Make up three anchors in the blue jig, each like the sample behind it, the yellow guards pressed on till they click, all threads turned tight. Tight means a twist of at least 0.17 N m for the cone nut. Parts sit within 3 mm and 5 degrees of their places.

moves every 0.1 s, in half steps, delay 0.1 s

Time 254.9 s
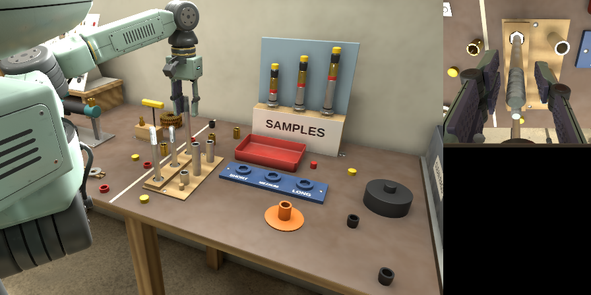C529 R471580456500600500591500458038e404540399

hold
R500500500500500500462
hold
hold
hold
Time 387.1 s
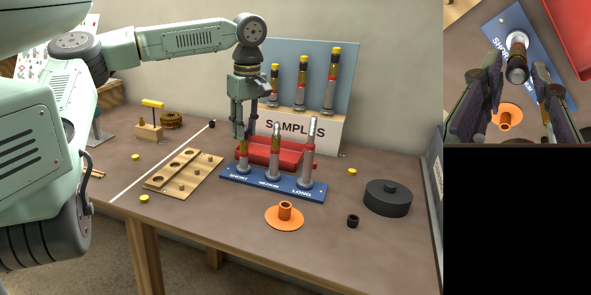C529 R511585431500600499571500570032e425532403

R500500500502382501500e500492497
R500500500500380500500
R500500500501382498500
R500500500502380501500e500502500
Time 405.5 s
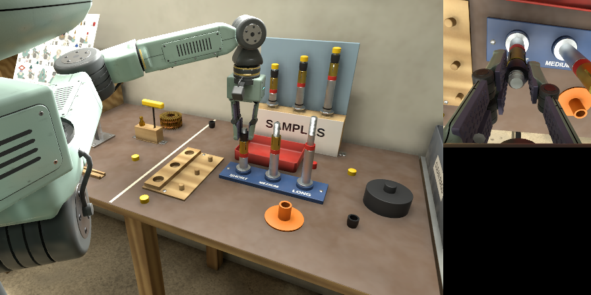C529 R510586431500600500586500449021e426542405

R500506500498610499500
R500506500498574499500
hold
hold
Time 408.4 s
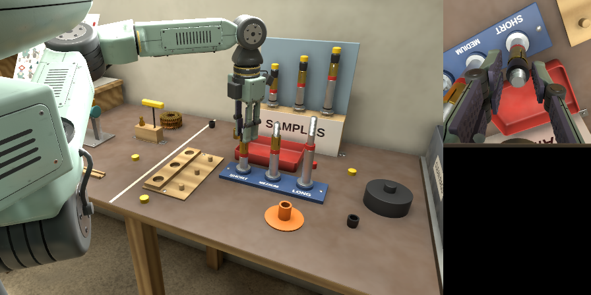C529 R510586431500600500425500566032e425531402

R500500500502434501500
R500500500502472501500
hold
hold
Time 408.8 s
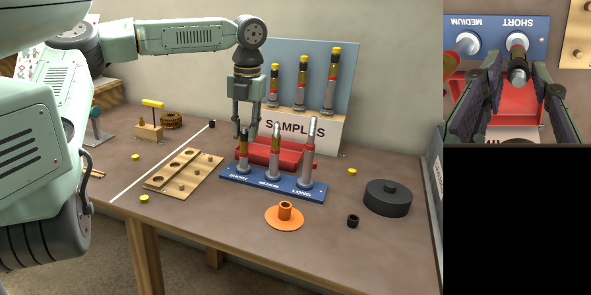C529 R511586431500600500409500541032e425529401

R500500500500508500468
R500500500500524500500
R500500500498560499500
R500500500498594499500
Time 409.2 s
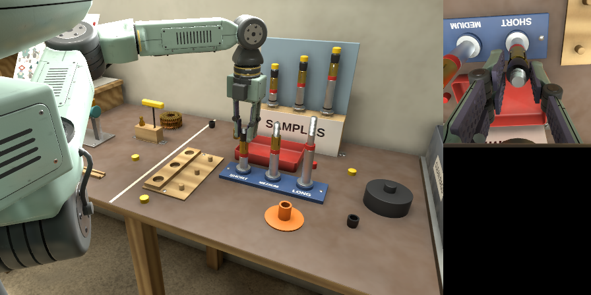C529 R510586431500600500419500558023e425531402

R500502500500614500500
R501502498500618500500
R501504498500616500500
R500506500498618499500
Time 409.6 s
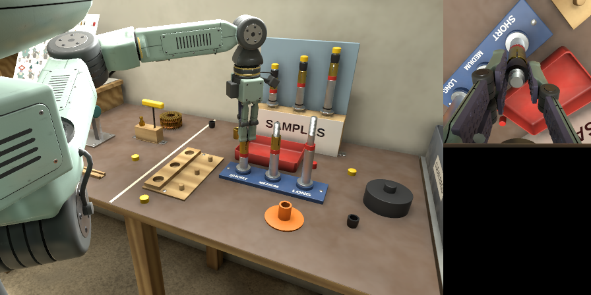C529 R510586431500600500485500599022e425536404

R500506500498618499500
R500508500498620499500
R501508498500618500500
R501508498500618500500
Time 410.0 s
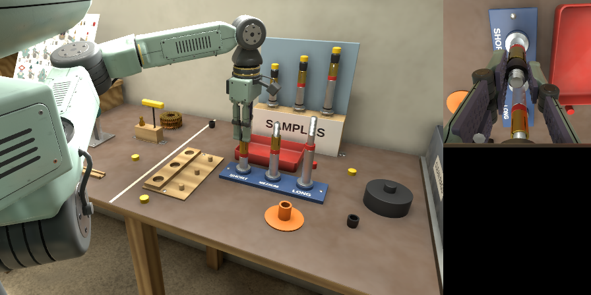C529 R510586431500600500563500578021e425540405

R501506498499618502500
R500506500497618500500e500502500
R500506500497618500500
R500506500498620499500
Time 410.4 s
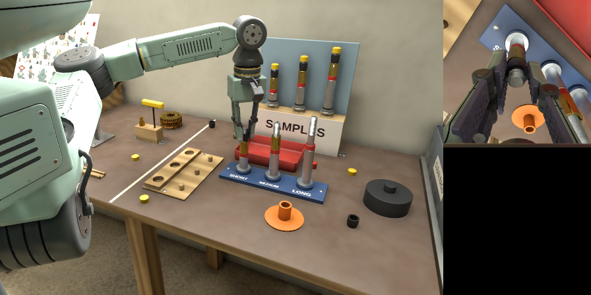C529 R510586431500600500600500507022e426542405

R502506501498622499500
R502506501500618500500
R501506498500602500500
R501504498498578499500
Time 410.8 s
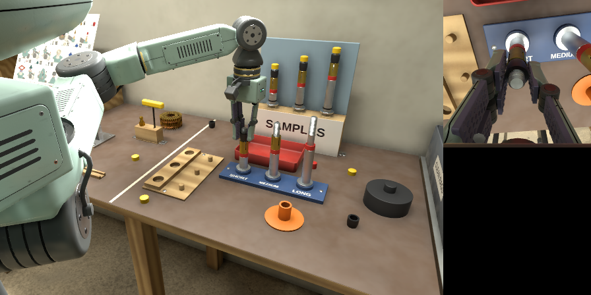C529 R510587431500600500576500434022e426545406

R500504500498560499500
R500504500500546500500
R503504500500526500500
hold
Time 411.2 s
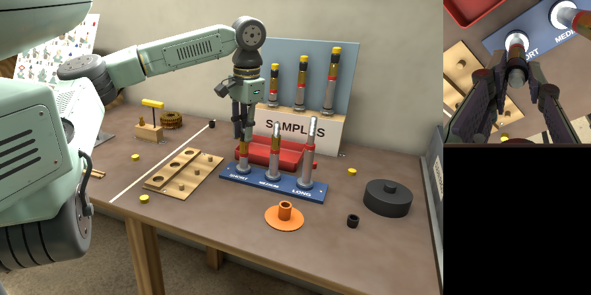C529 R510587431500600500551500414022e426546406

hold
R500502500498502499520
hold
R500502500
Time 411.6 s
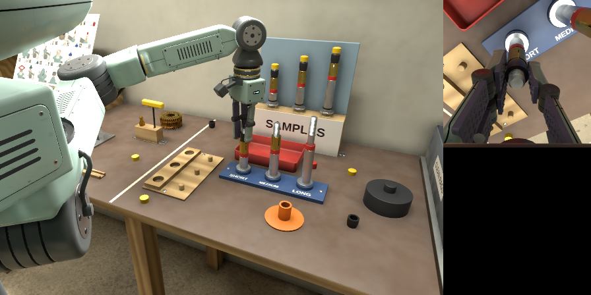C529 R510587431500600500550500413027e426546406

hold
hold
hold
R497500497
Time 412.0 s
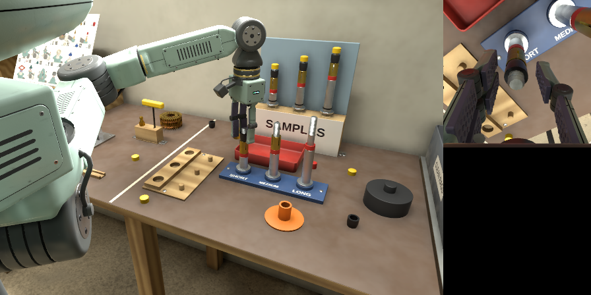C529 R510587431500600499550499413042e426547406

R476492485e472484492
R450484475e443460480
R422482477502492501500e421460472
R410490488500484500500
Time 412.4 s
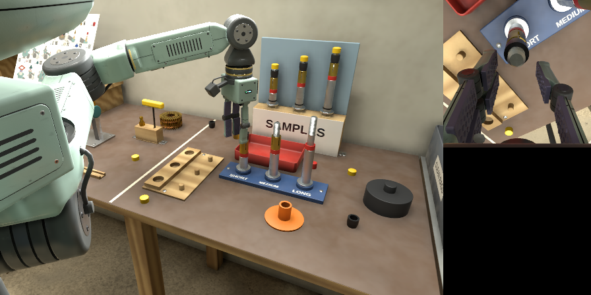C529 R502585427500600500551500414042e416541403

R401504510500478500500
R397514527498474499500
R398522539499472502500
R398524541499470502500
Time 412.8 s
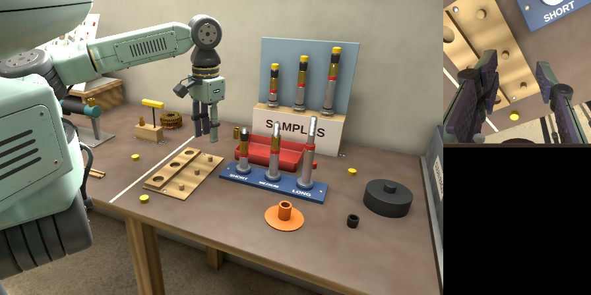C529 R481587431500600500565500424042e399543397

R402524542499468502500
R401524541500468500500
R400526543500468500500
R400526543502468501500
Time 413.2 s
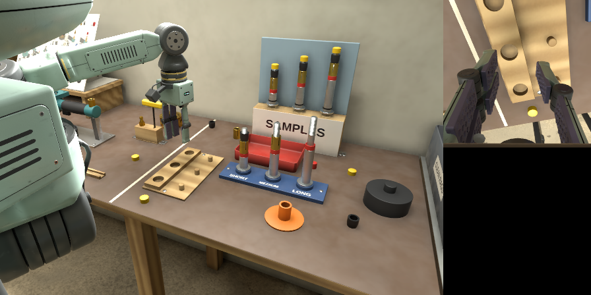C529 R461592440501600500581499441042e387546390

R400526543502468501500
R404526541502472501500
R404532541499472502500
R412538538500472500500
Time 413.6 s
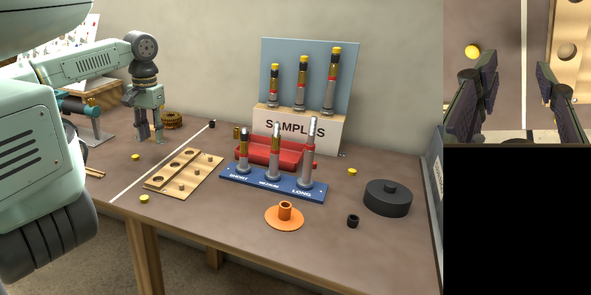C529 R441598449500600500591500459042e379550384

R427542529500472500500
R448536521502478501500
R474522512502488501500
hold
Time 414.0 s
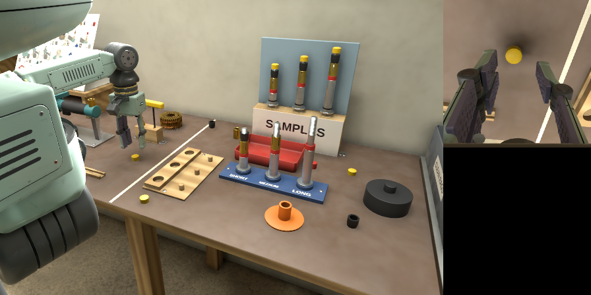C529 R429605453500600500596500474042e376553381

hold
hold
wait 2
R502498501
hold
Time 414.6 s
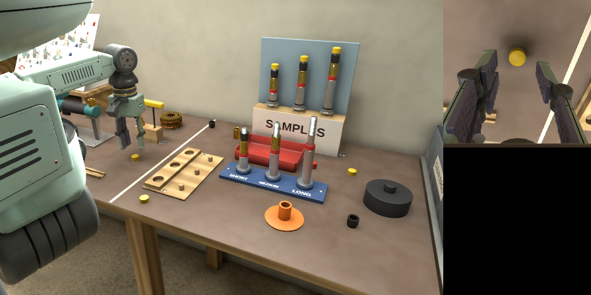C529 R429605453500600500597500474042e376553381

hold
hold
R498522499
R500542497
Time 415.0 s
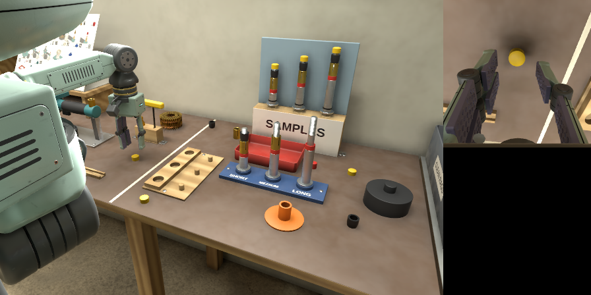C529 R429606454500600500596500474042e376554381

R500550500
R500540500
R500524500
hold
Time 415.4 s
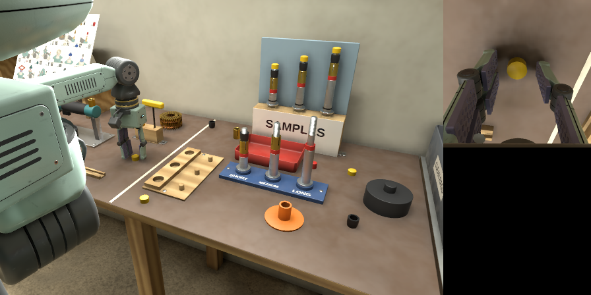C529 R429614454500600500597500474042e375558381

hold
R501500498500500500460
R500500500500500500460
R500500500500500500460
R500500500500500500461
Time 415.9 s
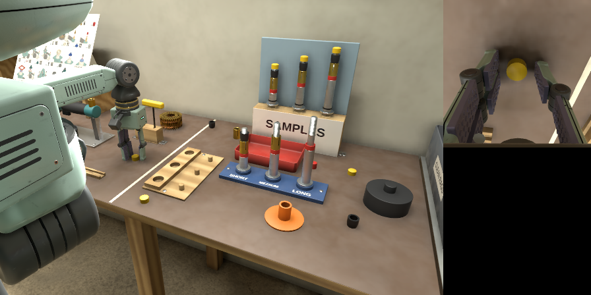C529 R429614453500600500597500474031e375558381

hold
hold
hold
hold
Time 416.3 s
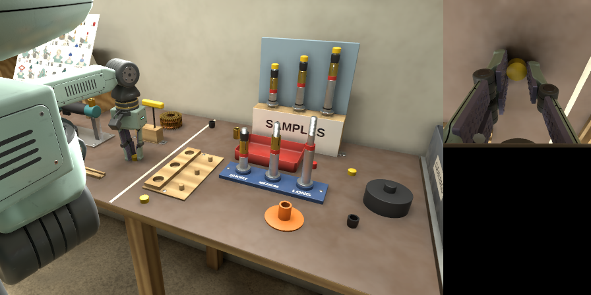C529 R429614453500600500597500474020e375558381

R500494500
R503468500
R510438498
R535420490499502502500
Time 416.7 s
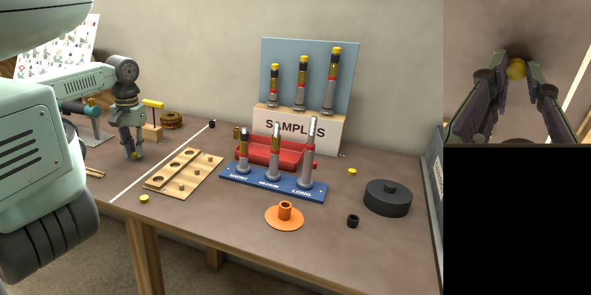C529 R430608453500600500597500474020e376555381

R563422483499506502500
R589434477500508500500
R599452474500506500500
R609460472500506500500
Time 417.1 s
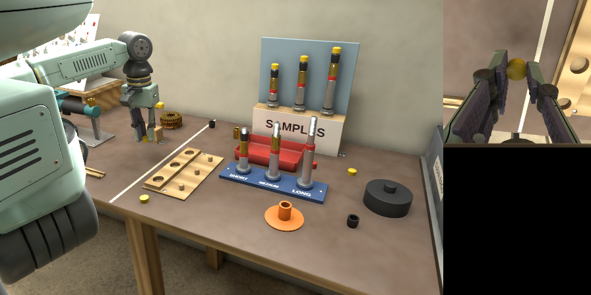C529 R446594449500600500595500470020e383547386

R607468471498506499500
R607468471498506499500
R607468471498506499500
R610468471500506500500
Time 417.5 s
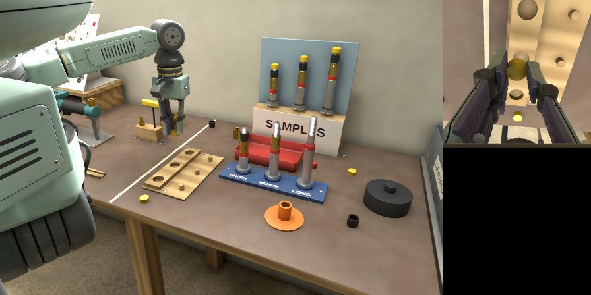C529 R468587443500600500594500466020e395542394

R608470469500506500500
R608470469501506498500
R610468471501506498500
R606468473500506500500
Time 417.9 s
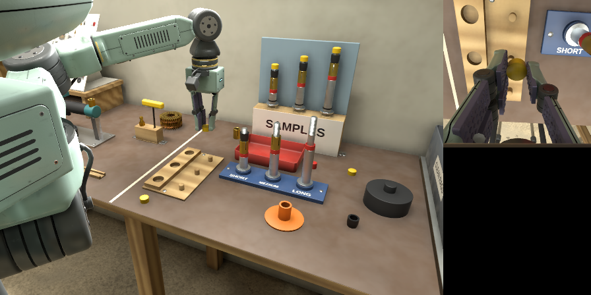C529 R488582437499600500593501462020e406539399

R603470473500508500500
R590474475
R570480481500504497500
R538488490
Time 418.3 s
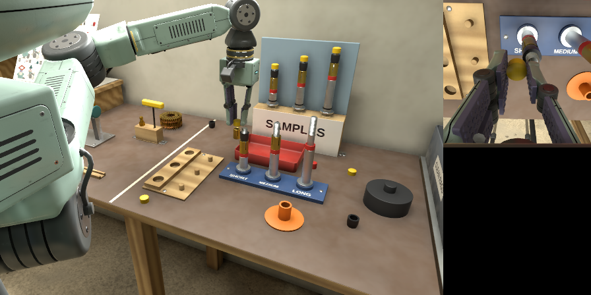C529 R509576432499600500591501458020e426534403

R513496498
hold
hold
hold
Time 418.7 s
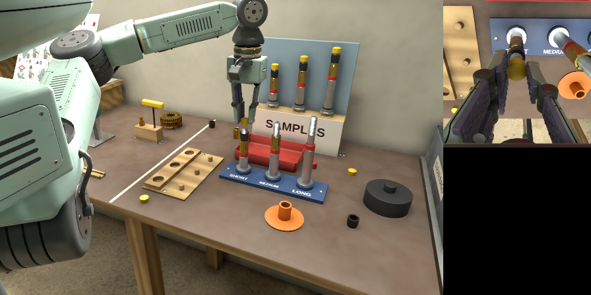C529 R511575431500600500591500458020e427534403

R500512500
R500522500
R500526500
R498522499
R498522499
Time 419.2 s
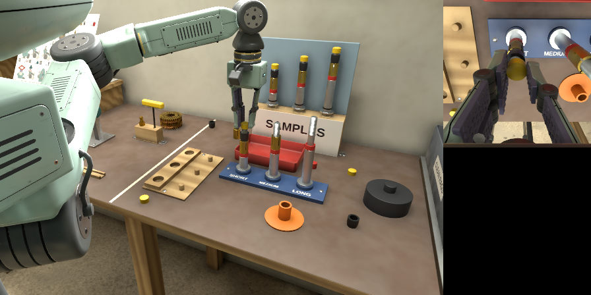C529 R511579431500600500591500458020e426536404

R500522500
R500526500
R502532501
R502534501
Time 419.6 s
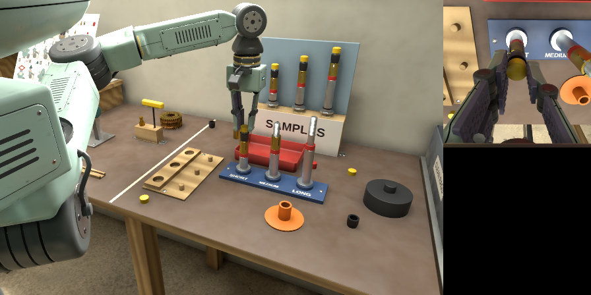C529 R510580431501600501591500458020e426537404

hold
hold
hold
R500514500
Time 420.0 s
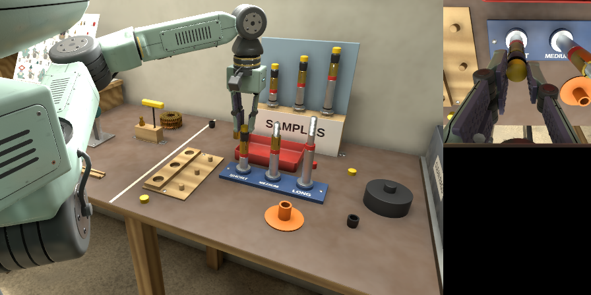C529 R511581431501600501591500458020e426537404

R500500500
R500494500
R500492500
hold
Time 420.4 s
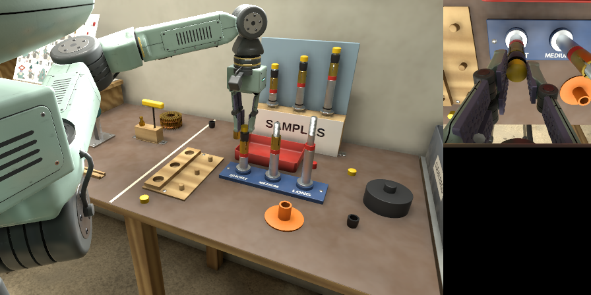C529 R511580431500600500591500458020e426537404

R500492500
hold
hold
hold
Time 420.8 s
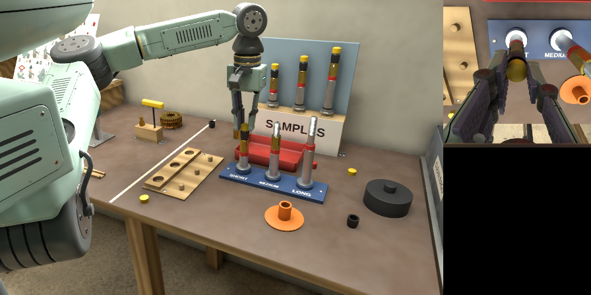C529 R511580431500600500591500458020e426536404

R500502500
R500506500
R498506499
hold
hold
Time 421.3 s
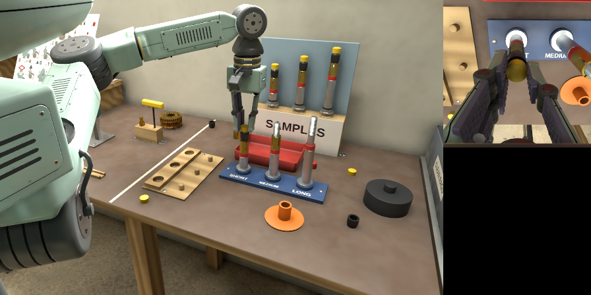C529 R511581431500600500591500458020e426537404

hold
R500500500499500502522
hold
hold
hold
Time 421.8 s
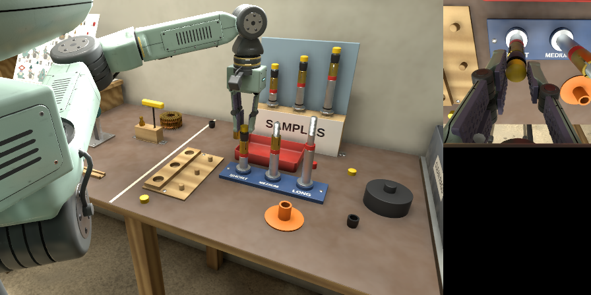C529 R511581431500600499591500458029e426537404

hold
hold
R493496486
R482486460
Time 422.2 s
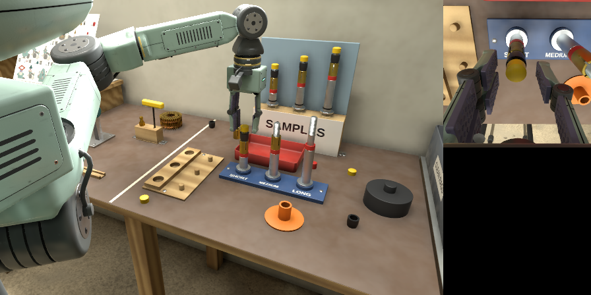C529 R511581431500600499591500458042e426537404

R483482437503488500500
R500488426500464500500
R530502426500440500500
R560518430499422502500
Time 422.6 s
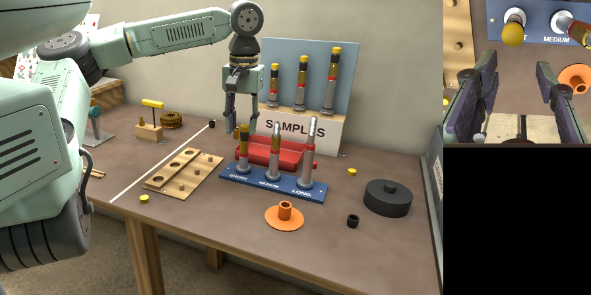C529 R509578419500600500596500473042e422532402

R582530436500412500500
R591534441500404500500e580496508
R591534444500400500500e586506508
R594534444498398499500e590504503
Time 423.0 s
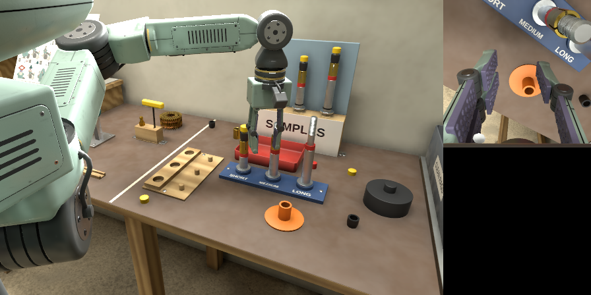C529 R525584406499600500594501534042e438530403

R594534444501396498500e591516502
R591534444501398498500e592516498
R591536444501402498500e591510489
R591534444501408498500
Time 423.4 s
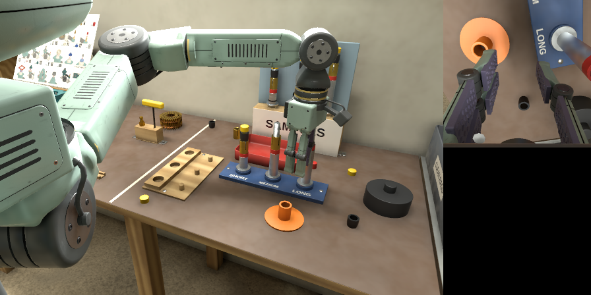C529 R544591394499600500548501588042e457532402

R591536444501410498500
R588538447501408498500
R572538457501416498500
R553534469501428498500
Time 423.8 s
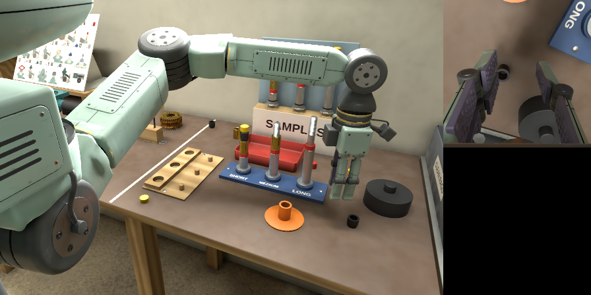C529 R562599383499600500486500599042e476533397

R530524484501450498500
R512510495500474497500
hold
hold
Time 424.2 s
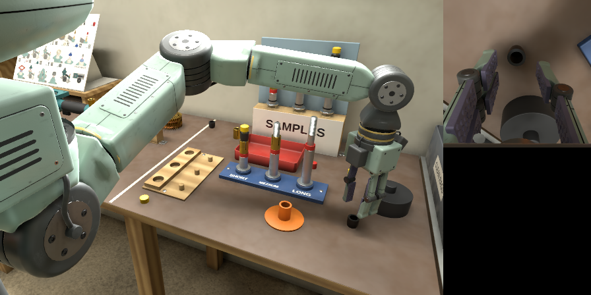C529 R568603380500600500457500591042e479534395

hold
R498526499
R497548497
R496558499
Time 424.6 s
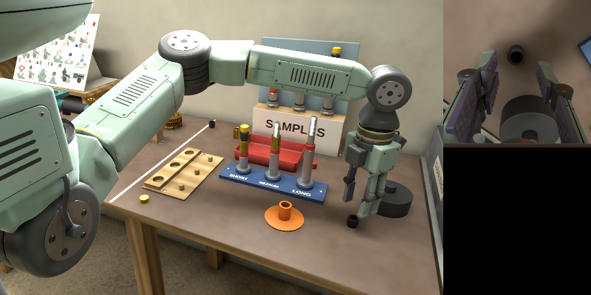C529 R567606380500600500458500591042e479536396

R498546499
R500528500
R500510500
hold
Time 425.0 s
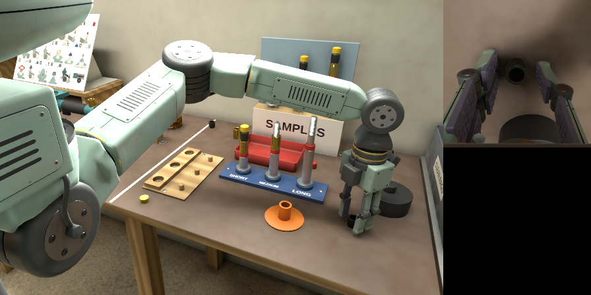C529 R567614379500600500458500591042e480539397

hold
R500500500500500500460
R500500500500500500460
R500500500500500500460
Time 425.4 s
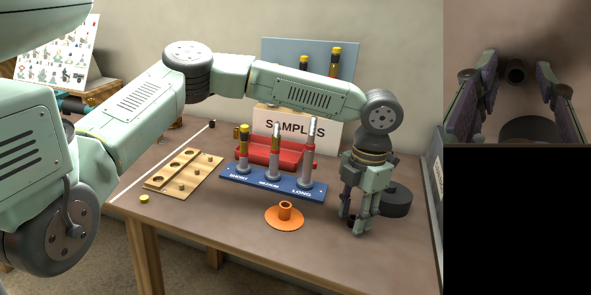C529 R567614379500600500458500591036e480539397

hold
hold
hold
hold
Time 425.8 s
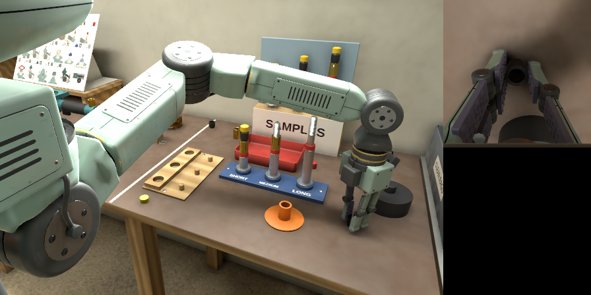C529 R567614379500600500458500591022e480539397

hold
R500496500
R497470503500496500500
R492438509500486500500
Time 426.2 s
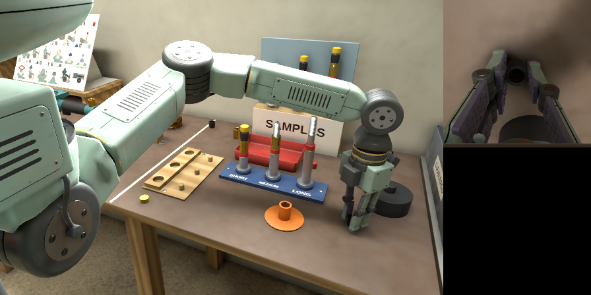C529 R567612380500600500457500590021e479538396

R482414521502460501500e474462499
R470404535502430501500e462472507
R462404544500416500500e457484513
R458404548500412500500e454480510
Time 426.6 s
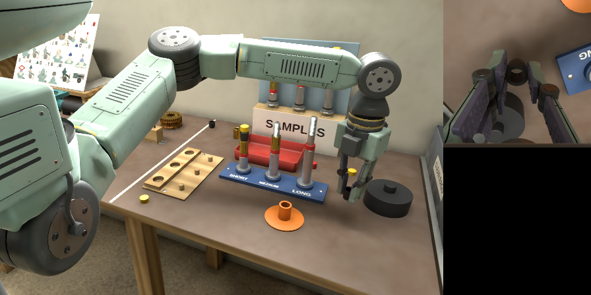C529 R562593386500600500424500565021e472532398

R456404551500408500500e457480507
R454404550502406501500e460468500
R454408550499412502500
R456408551500416500500e464462493
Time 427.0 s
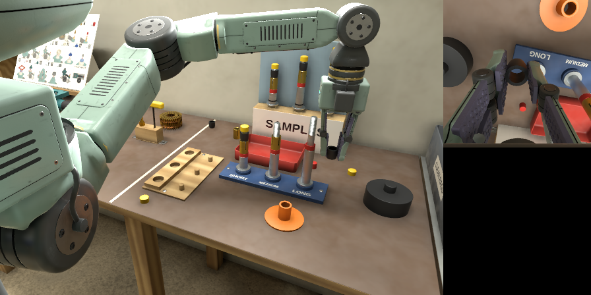C529 R552573396500600500400500507021e463525398

R453420554500414500500e466476497
R452436556502408501500e466474494
R456464551500402503500e469486499
R459488547502398501500e469500505
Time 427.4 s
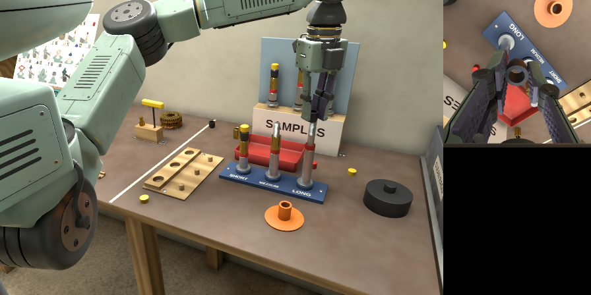C529 R543560407500600500416500446021e456520397

R453514554500396500500e458506509
R446528562500402500500
R449532559500418500500
R459530547500440500500
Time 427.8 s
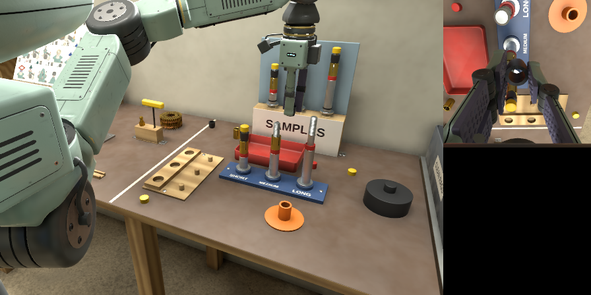C529 R534563417500600500464500407021e449521398

R478518526500470500500
hold
hold
hold
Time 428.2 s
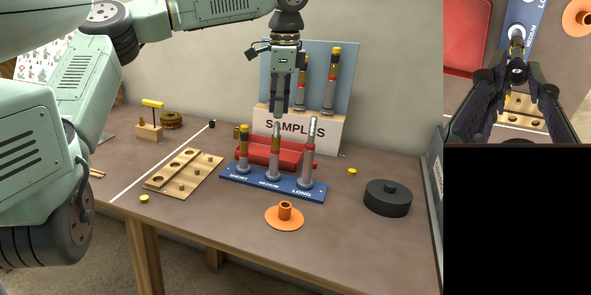C529 R530567422500600500483500402021e444521399

hold
R501514498500500500500
R501528498
R500538500
